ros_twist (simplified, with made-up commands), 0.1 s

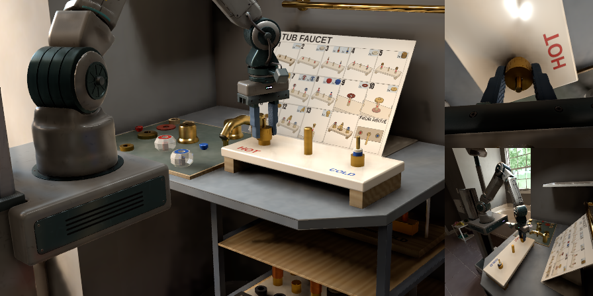R 533 -50 92, 0 0 -100, -95 31 0, 34. Base. Camera -557 -961 496, 69 66 -30, 68 -73 -4

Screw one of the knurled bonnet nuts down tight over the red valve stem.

twist: {linear: {x: 0.003, y: 0.000, z: -0.005}, angular: {x: 0.00, y: 0.00, z: -1.99}}
gripper: {position: 0.024}
cmd_vel: {linear: {x: 0.000, y: 0.000}, angular: {z: 0.00}}
